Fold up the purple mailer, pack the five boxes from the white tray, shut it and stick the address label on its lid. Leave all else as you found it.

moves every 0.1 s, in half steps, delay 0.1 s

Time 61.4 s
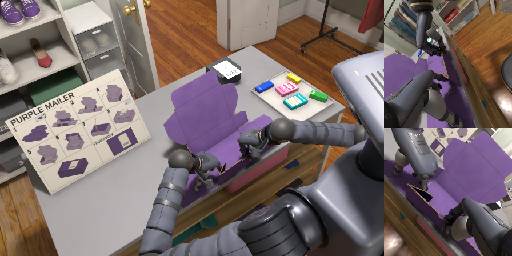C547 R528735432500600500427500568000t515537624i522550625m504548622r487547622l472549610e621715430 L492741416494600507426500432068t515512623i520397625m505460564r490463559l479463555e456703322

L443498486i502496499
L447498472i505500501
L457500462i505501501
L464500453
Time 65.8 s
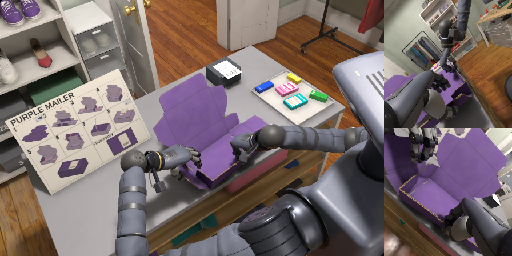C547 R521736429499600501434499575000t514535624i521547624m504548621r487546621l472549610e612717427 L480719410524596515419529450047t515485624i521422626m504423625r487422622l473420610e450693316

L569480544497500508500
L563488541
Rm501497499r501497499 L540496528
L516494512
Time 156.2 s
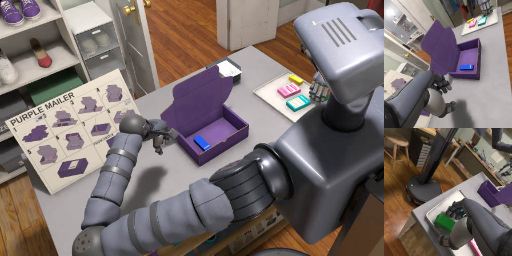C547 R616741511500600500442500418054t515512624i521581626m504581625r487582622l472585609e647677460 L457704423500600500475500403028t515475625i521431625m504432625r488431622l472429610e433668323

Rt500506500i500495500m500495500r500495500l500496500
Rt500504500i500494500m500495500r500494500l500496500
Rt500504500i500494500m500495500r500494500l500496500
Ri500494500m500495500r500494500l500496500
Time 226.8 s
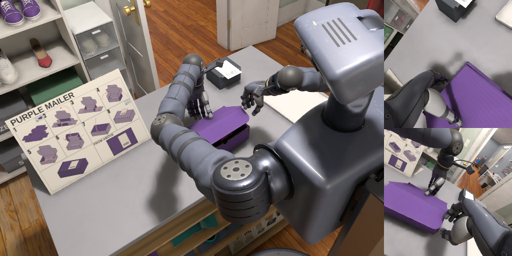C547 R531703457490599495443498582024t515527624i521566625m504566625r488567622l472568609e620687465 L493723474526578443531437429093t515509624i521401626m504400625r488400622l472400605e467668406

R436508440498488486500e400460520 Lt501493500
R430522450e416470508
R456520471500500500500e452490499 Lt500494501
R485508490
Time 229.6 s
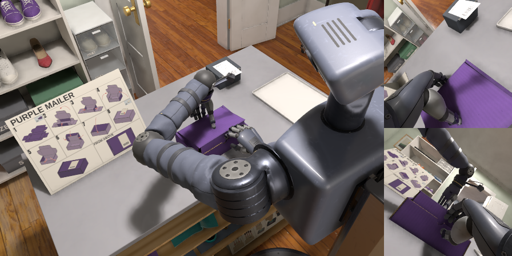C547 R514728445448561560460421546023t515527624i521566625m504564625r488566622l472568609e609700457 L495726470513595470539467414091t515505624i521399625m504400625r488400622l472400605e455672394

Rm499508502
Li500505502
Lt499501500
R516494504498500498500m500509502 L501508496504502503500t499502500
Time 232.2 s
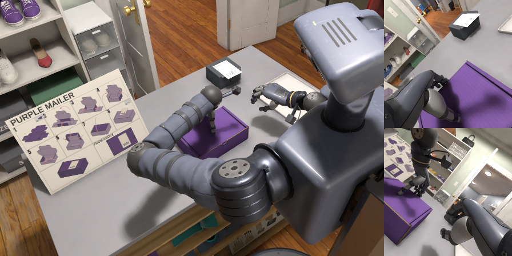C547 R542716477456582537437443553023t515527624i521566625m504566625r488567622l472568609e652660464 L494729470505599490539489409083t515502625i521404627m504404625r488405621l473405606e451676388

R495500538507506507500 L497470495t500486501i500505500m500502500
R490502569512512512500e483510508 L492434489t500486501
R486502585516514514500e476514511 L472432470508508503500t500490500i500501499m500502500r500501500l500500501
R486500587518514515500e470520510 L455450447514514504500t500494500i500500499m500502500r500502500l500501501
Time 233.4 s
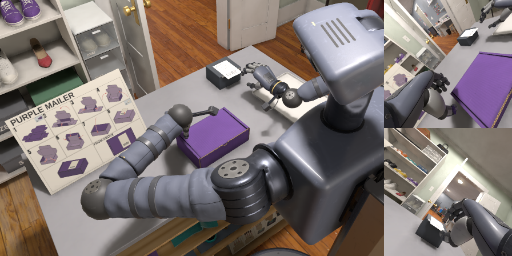C547 R536716516452559565464419546033t515523624i521571625m504571625r488571622l472573609e639669468 L475711447499600510519510402045t515481624i521416626m504426626r488425621l473422610e432666353

R500500500 L500502500t500501500i500503500m500501500
Lt500492499i500502500m500503500
R497500504 L497498495502502500500t500499500i500504500m499500500
R491508533507506507500 L476492470508508503500t500497499i500504499m500501499
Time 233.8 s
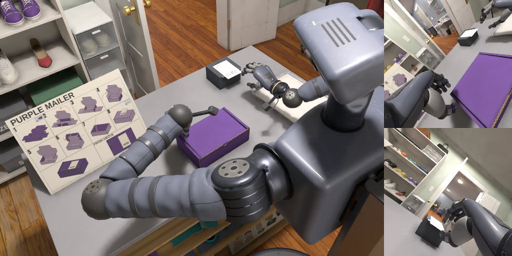C547 R536716517452559565464419546033t515523624i521571625m504571625r488571622l472573609e639669468 L475711447500599510518510402037t515477624i521422626m504428626r488426621l473425610e432666353

R483518566514512514500 L454486443514516504500t500502501i500505500m500499500
R472538569511510510500 L462488452512514504500t500502500
R468550556505506505500e431534504 L485496480
R481540534 L498500500
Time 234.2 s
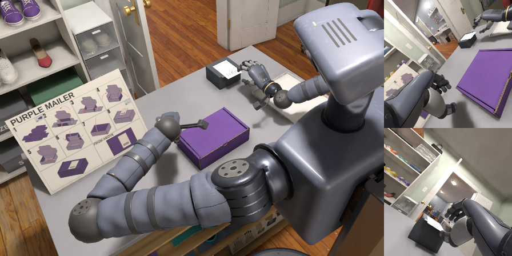C547 R532722529452551572472414542033t515523624i521571625m504571625r488571622l472573609e630675469 L467709439498598518510518402036t515479624i521428626m504428625r488426621l473425610e430662337

R496516516
hold
hold
R499498496
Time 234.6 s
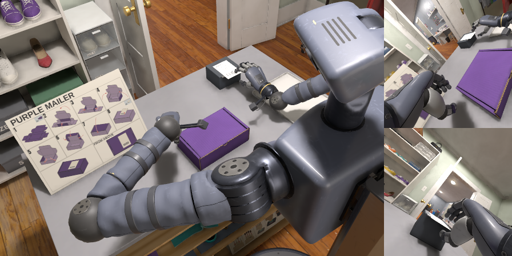C547 R531725533452550572473413542033t515523624i521571625m504571625r488571622l472573609e624678469 L468709439498598517510518402036t515479624i521428626m504428625r488426621l473425610e430662337

hold
R495504507
R489508521
R482510528
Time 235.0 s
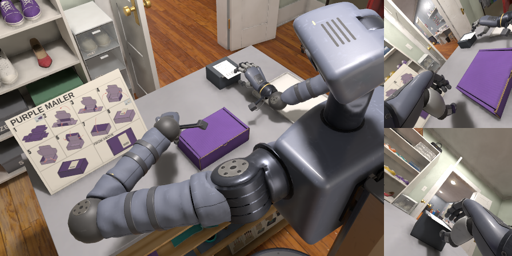C547 R530726534452550572473413542033t515523624i521571625m504571625r488571622l472573609e623678469 L468709439498598517510518402036t515479624i521428626m504428625r488426621l473425610e430662337

R478510529
R482508526
R492504513
hold
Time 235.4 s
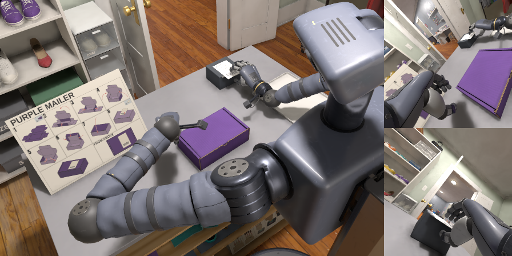C547 R526728540453550572473413542033t515523624i521571625m504571625r488571622l472573609e617680470 L467709439498598517510518402036t515479624i521428626m504428625r488426621l473425610e430662337

hold
hold
hold
hold
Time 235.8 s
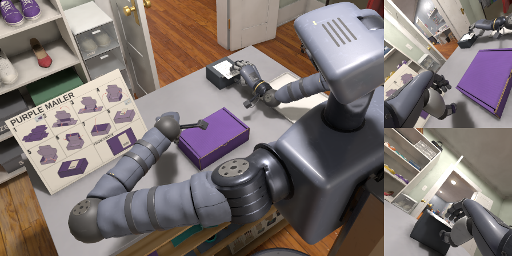C547 R526728540453550572473413542033t515523624i521571625m504571625r488571622l472573609e617680470 L468709439498598518510518402036t515479624i521428626m504428625r488426621l473425610e430662337

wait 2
Rt500505500i500496500m500495500r500494500l500495500
hold
Rm500495500r500494500l500495500
Rt500504500i500496500m500495500r500494500l500495500
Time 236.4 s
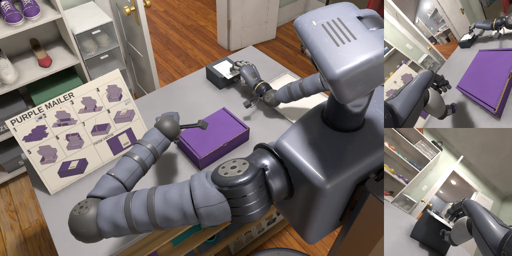C547 R526728540453550572473413542027t515526624i521568625m504567625r488567622l472570609e617680470 L468709439498598517510518402036t515479624i521428626m504428625r488426621l473425610e430662337

Rm500495500r500494500l500495500
Rt500503500i500496500m500495500r500494500l500495500
Rt500503500i500496500m500495500r500494500l500495500
Rt500504500i500496500m500495500r500494500l500495500
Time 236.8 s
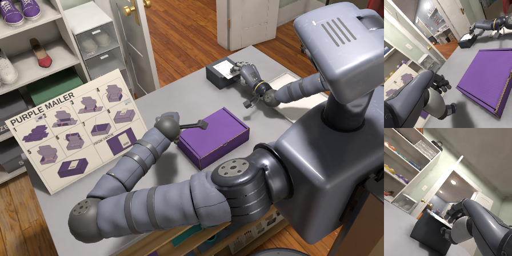C547 R526728540453550572473413542018t515530624i521564625m504561625r488560622l472564609e617680470 L468709439498598517510518402036t515479624i521428626m504428625r488426621l473425610e430662337

Rt500504500i500496500m500495500r500494499l500495500
Rt500504500i500496500m500495500r500494499l500495500
Rt500504500i500496500m500495500l500495500
Rt500504500i500496500m500495500r500498500l500495500
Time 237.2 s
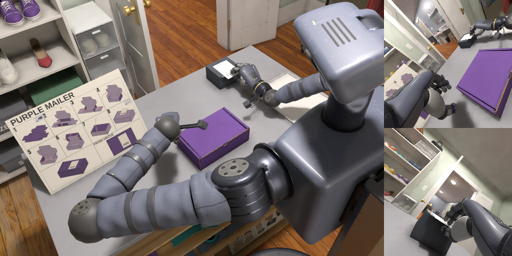C547 R526728540453550572473413542008t515534624i521559625m504555625r488553621l472558609e617680470 L468709439498598517510518402036t515479624i521428626m504428625r488426621l473425610e430662337

Rt500504500i500496500m500500499r500501500
Rt500505500i500496500m500500499r500501500
Rt500506500i500495500
Rt500503499i500499500m500498500l501498500
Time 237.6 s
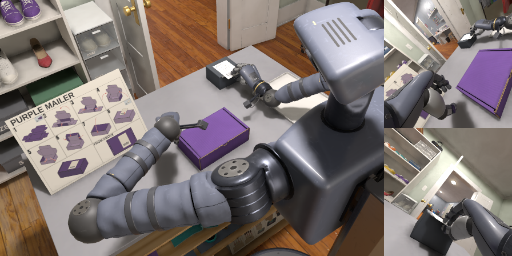C547 R526728539453550572473413542003t515537625i521554625m504554625r487552622l472553609e617680470 L468709439498598518510518402036t515479624i521428626m504428625r488426621l473425610e430662337

Rt501507497i500498498m500497499r500499500
Rt501511495i500496497m501496498
Rt501512495i500495497l500499500
Rt501511496i500495498r500498499
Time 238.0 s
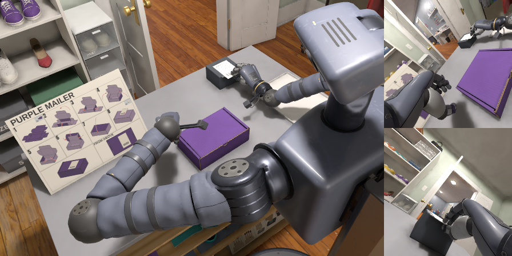C547 R526727539453550573473413542000t515539624i521554625m504554625r487552622l473551609e617680470 L468709439498598518510518402036t515479624i521428626m504428625r488426621l473425610e430662337

Rt500509497m500495498
hold
hold
R503490496t501509497
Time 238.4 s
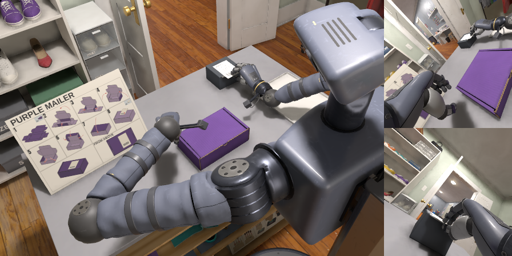C547 R526727540453550573473413542000t515540624i521553624m504554625r487552621l473550609e617680470 L468709439498598518510518402036t515479624i521428626m504428625r488426621l473425610e430662337

R505476495
R505458491
R507442491e529466512
R503436494e525462512
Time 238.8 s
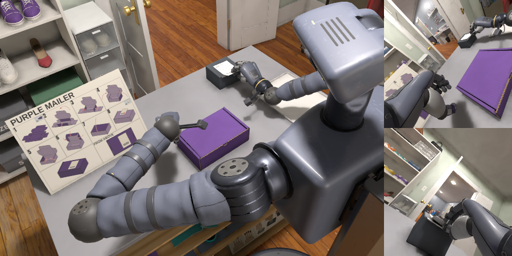C547 R526722539453550572473413542000t515541623i521553624m504552625r487551621l473550609e620678470 L467709439498598517510517402036t515479624i521428626m504428625r488426621l473425610e430662337

R498436502e521466509
R495436507e517468508
R494442511
R495464507
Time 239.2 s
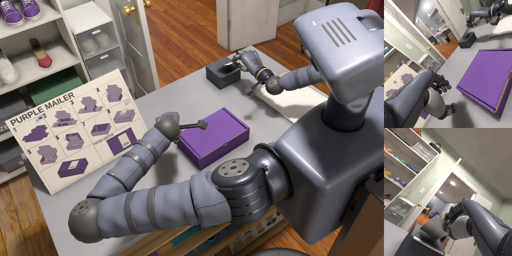C547 R526708539453550572473413542000t515541623i521553624m504552625r487550621l473550609e625670473 L468709439498598517510518402036t515479624i521428626m504428625r488426621l473425610e430662337

hold
R500498500
hold
R499500494
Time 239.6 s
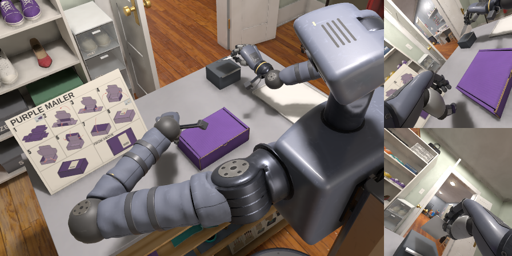C547 R526704539453550572473413542000t515541623i521553624m504552625r487550621l473550609e625668473 L468709439498598518510518402036t515479624i521428626m504428625r488426621l473425610e430662337

R492500454502498498500
R486500413504498499500
R483500395506498501500e503512494
R481500394506498501500e497514495
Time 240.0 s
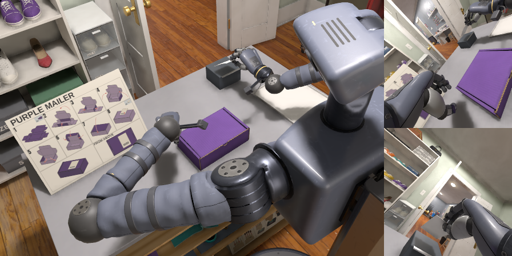C547 R524704530452549573472413541000t515541623i521553624m504552625r487550621l473550609e627669472 L468709439498598517510518402036t515479624i521428626m504428625r488426621l473425610e430662337

R479500394506498499500e490518497
R479502394504498499500e484522496
R481500394504498499500e481526493
R481502394506496499500e475530492
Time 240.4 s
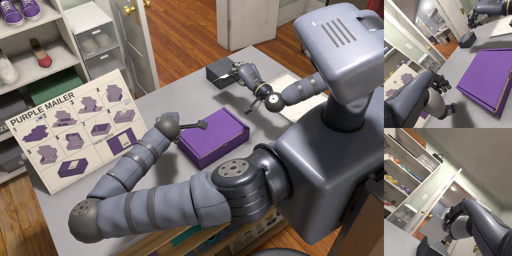C547 R520704507451546574471412537000t515541623i521553624m504552625r487550621l473550609e625673471 L468709439498598517510518402036t515479624i521428626m504428625r488426621l473425610e430662337

R481500394506496499500e469532492
R481500394504498499500e461536488
R479500394504498501500e456538486
R478502396506498501500e450542483
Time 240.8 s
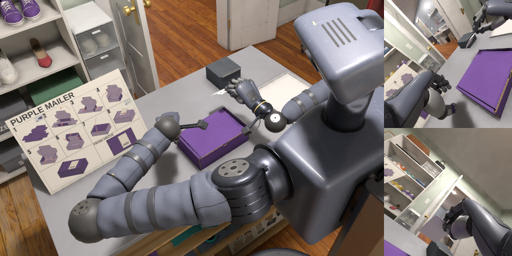C547 R516703483450544575469411533000t515541623i521553624m504552625r487550621l473550609e618680469 L468709439498598517510518402036t515479624i521428626m504428625r488426621l473425610e430662337

R480502396e447546476
R480508402e445546472 L503498507498502500500
R473534434500498500500e452542471 L523488536494508499500
R470560469e463536473 L543478569492514499500
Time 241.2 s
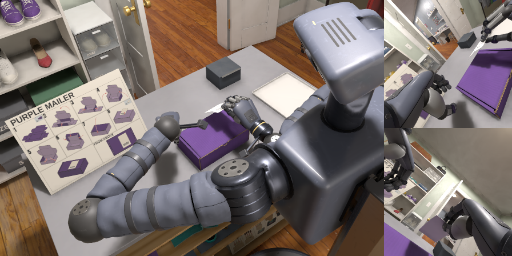C547 R511704460450542575469410530000t515541623i521553624m504552625r487550621l473550609e607690464 L468709440498599517509517402036t515479624i521428626m504428625r488426621l473425610e430662338

R483554492 L552474586490516501500
R498536498t501506498i499494498 L554474588488516502500
R507532495 L559478583488518500500e525484611
R508534487 L560488575490518501500e532488602
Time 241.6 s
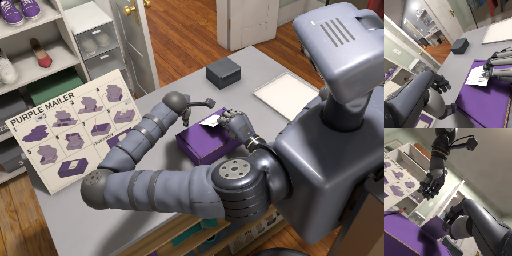C547 R507715456449542575469410530000t515541623i521553624m504552625r487550621l473550609e602696460 L478704456500600509498509400036t515479624i521428626m504428625r488427621l473425610e433662360

R508532487 L558518561490516501500e537506584
R505528491 L559552543490516501500e537522564
R503524496 L552576519e531534539
R502518498 L544580504
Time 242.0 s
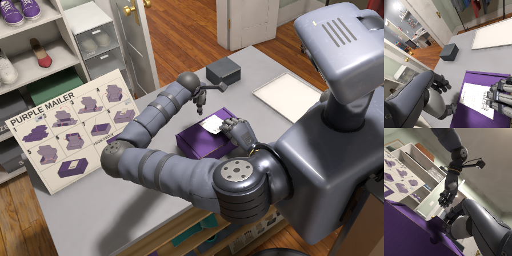C547 R509722454449542575469410530000t515541623i521553625m504552625r487550621l473550609e602699457 L491708469500600500485500401036t515479624i521428626m504428625r488427621l473425610e441663380

L525552495
R500502498 L508516497
hold
hold
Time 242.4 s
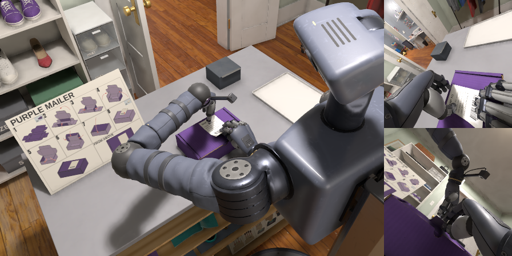C547 R509724454449542575469410530000t515541623i521553625m504552625r487550621l473550609e602700456 L498719470500600500484500401036t515479624i521428626m504428625r488427621l473425610e444669382

L505524493500502500500
L510546485
L508548487
L503536496
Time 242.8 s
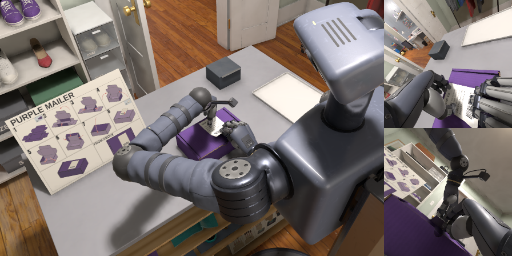C547 R509724454449542575469410530000t515541623i521553625m504552625r487550621l473550609e602700456 L499724468500600500483500401036t515479624i521428626m504428625r488427621l473425610e444671381

L498524498i500499500
Lt500498500i500498500m500498500
Li500498500
Li500498500
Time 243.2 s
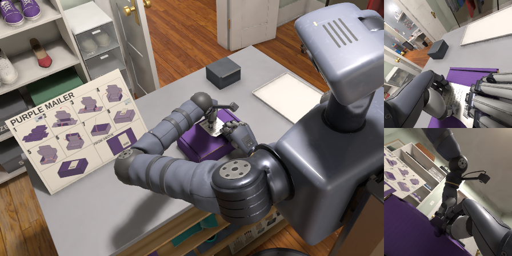C547 R509724454449542575469410530000t515540624i521552624m504552624r487550621l473550609e602700456 L499726468500600501483501401036t515480624i521429625m504428625r488427621l473425610e445673380

Rt501506498i500497499m500499499 Lt500498501m500498501
R500496500t500502500i500499500m500499500 L498522498498500500500t500499501
R500492500t500499500i500501500m500501500r500501500l500501500 Lt500495500i500502500m500500501
R500490500t500498500i500502500m500502500r500503500l500503500 Lt500490498i500504500m500502500
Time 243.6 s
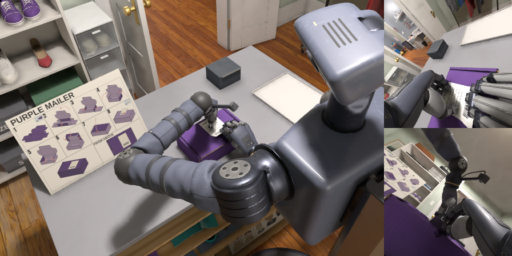C547 R509724454449542575469410530000t515539624i521552625m504551624r487550621l473550609e602700456 L499726468500600500483501402036t515480625i521428625m504428625r488427621l473425610e445673381

R500490500t500498499i500504500m500504500r500504500l500504500 L498522498t500491498
Rt500498499i500505500m500505500r500505500l500505500 Lt500493499i500502500m500501500
R500496500498500498500 Lt500500501
R498496502487500490500 Lt500503501i500498501m500498501
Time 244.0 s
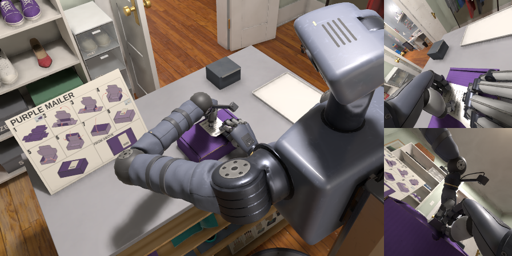C547 R509723454449543575469410530008t516533624i521556624m504556624r487555621l473555609e602700457 L499727469501600502483502402026t515472623i521431625m504431624r488427621l473425610e445673380

R495494505476502482500e504486513 Lt500504501m500498501
R495494507471500480500t500502499 Lt500505501
R497496506471500480500 Lt500506501m500498501
R497498504471500480500t500502499 Li500498501
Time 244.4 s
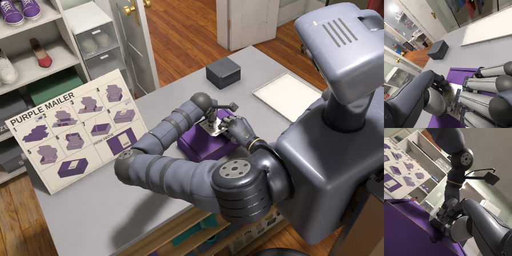C547 R508723454456561566458421545009t516533624i521558624m504557624r487556621l473556609e603697459 L499727469501600502483502402026t515471623i521431625m504430624r488427621l473425610e445673380

R498498502473500480500e500484514
R503498494482500487500
R510498485
R518498476
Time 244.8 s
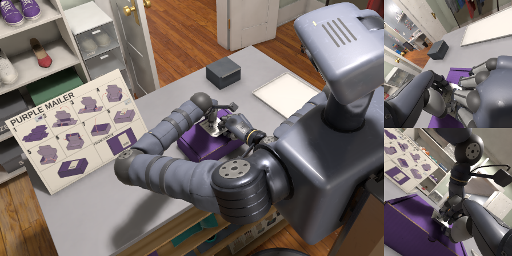C547 R509723454464576555450435557008t516534624i521558624m504557624r487556621l473556609e604695461 L499727469501600502483502402028t515474623i521432625m504430624r488427621l473425610e445673380

R520498471 Lt499503501
R513496478m500502500r500502500l500502500 Lm500497501
Rt499499501i500502501m500503501r500505501l500507500
Rt499498501 Li500496500
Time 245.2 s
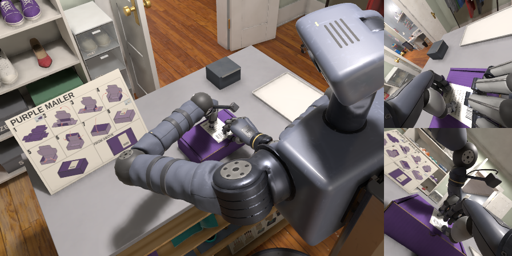C547 R512722449464575555450434557008t516535623i521558624m504558624r487557621l473557609e605697459 L500727468501600502483502402029t516475624i521432625m504430625r488427621l473425610e445673380

Ri500502501m500502501
hold
R499502504i500501500
R511486506 L497510495
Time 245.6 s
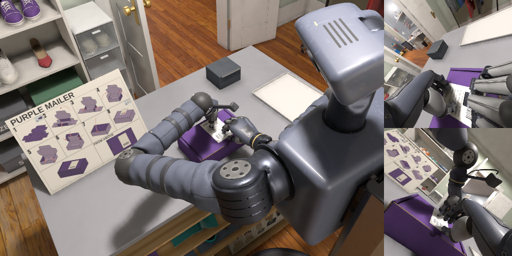C547 R512723449464575555450435557012t515534624i521560626m504560625r487561622l473563609e605697459 L500727468501600501483501402030t516475624i521430625m504430624r488427621l473425610e445673380

R535458511e529474522 L499490492
R557442524500498500500e554458532 L506472485
R572444536498496498500e584446532 L516460476t500502500
R574454549496494497500e603432527 L525468467
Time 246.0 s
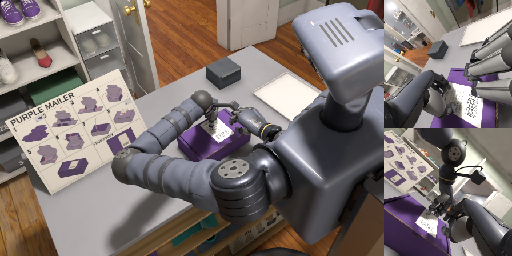C547 R521714453463576554449435557012t515533624i521560625m504561625r487561622l473563609e612692463 L500723466500600500483500401034t515477625i521428625m504427625r488427621l473425610e444672380

R568462562496490497500e615418518 L530484462
R556472577496490497500e618414509 L525508465
R546480587494490497500e610416493 L515530478
R544482589494490497500e602418482 L508538489
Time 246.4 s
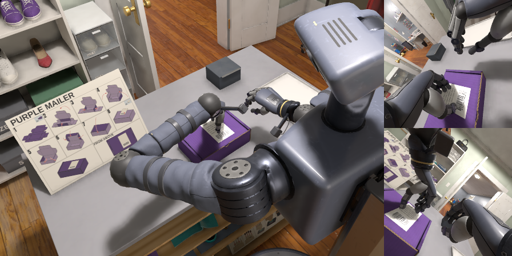C547 R535706467462578549444438555012t515533624i521560625m504561625r487561622l473563609e636675467 L506721458500600500483500401036t515479624i521428625m504427625r488427621l473425610e443672378

R544482591494490497500e591428472 L503534494500498500500
R544482591494488499500e577436467 L502524498
R544482589496488499500
R544482589496490497500
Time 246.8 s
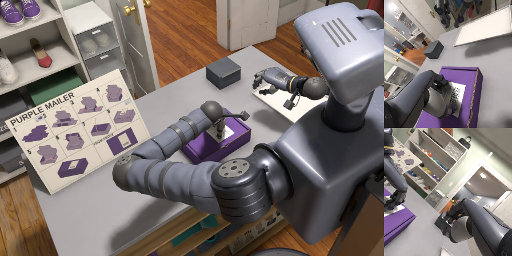C547 R545702487459581543439441553012t515533624i521560625m504561625r487561622l473563609e656659462 L506727457500600501484501401035t515479624i521429625m504429625r488427621l473425610e444675377

R544484591494490497500 Li500499501
R533488569496492497500 Li500498501m500498501
R516492533498496500500
hold
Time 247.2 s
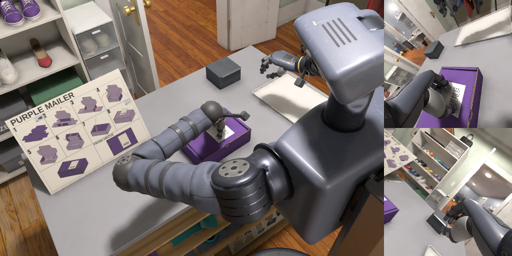C547 R553699503458583538434444550012t515533624i521560625m504561625r487561622l473563609e664651456 L506727457500600501484501401035t515479624i521429625m504428625r488427621l473425610e444675377

hold
Li501497501m500498501
Lm500498501
hold
R498502502 Li501496500
Lm500497501
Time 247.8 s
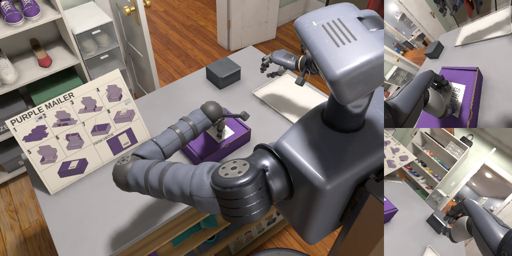C547 R553699503458583537434444550012t515533624i521560625m504561625r487561622l473563609e665651456 L506727457500600501484501401035t515479624i521429626m504428625r488427621l473425610e444675377

R500502502
hold
Li500498500
Rt500495500i500505500m500504500r500505500l500504500 L498502498t500504500i499494500m500493501r500496500l500496500
Rt500487500i500513500m500513500r500510500l500511500 L494468497500498500500t500513500i499484500m500484501r500488500l500487500
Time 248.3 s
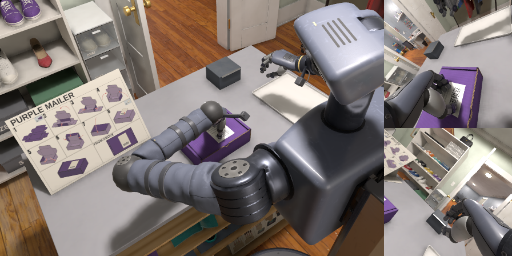C547 R553699503458583537434444550012t515533624i521561625m504561625r487561622l473563609e664651456 L506727457500600501484501401037t515479624i522426625m504428625r488426621l473425610e444675377

Rt500481500i500519500m500516500r500515500l499516501 L487432492502496500500t500515500i499484500m500478500r500486500l500488500
Rm500515500l500515500 L465428479504496499500i500491500m500488499r500489500e468458469
Rr500510500 L443444464506498499500i500499500m500498499l500497499e458460440
L428458455506498499500l500497499e459466421
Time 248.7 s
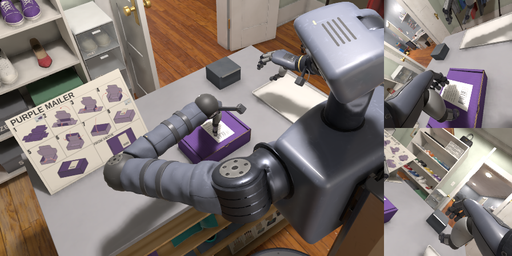C547 R553699504458583537434444550048t515515624i521579625m504578626r487576622l472581610e665651456 L501715454500600504486504401069t515493625i521410625m504408625r488412621l473412610e440670374

L422468453504496499500m500503500e464468414
L422472453504496501500
L424474455506498501500
L424474455506498499500
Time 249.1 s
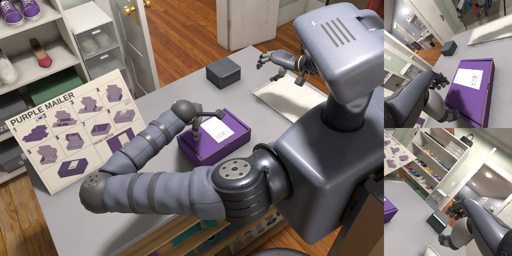C547 R552699503458583537434444550052t515514624i521580625m504580626r487580622l473583609e665651456 L484707444500600508489508401068t515495624i521412626m504412625r488411621l473409609e431663355

L424474453504496499500
L422474453504496499500
L428476455504496501500
L455484473
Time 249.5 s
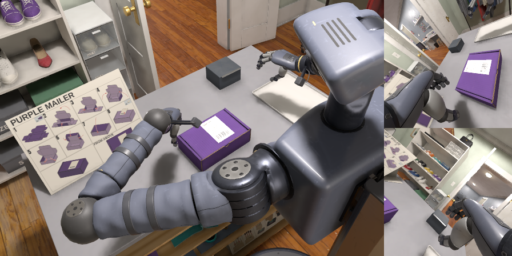C547 R552699503458583537434444550052t515513624i521580625m504580626r487580622l473583609e665651456 L467702434501599512491512401068t515495624i521412626m504412625r488411621l473409609e429656334

hold
L500500502500500500500
hold
hold
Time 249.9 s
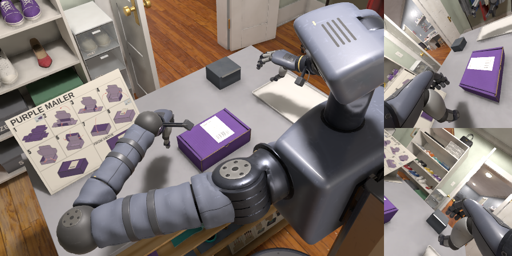C547 R553699503458583537434444550052t515513624i521580625m504580626r487580622l473583609e665651456 L463700432500599513492513401068t515495624i521412626m504412625r488411621l473409609e429654328

hold
hold
hold
R500498500 L502500500
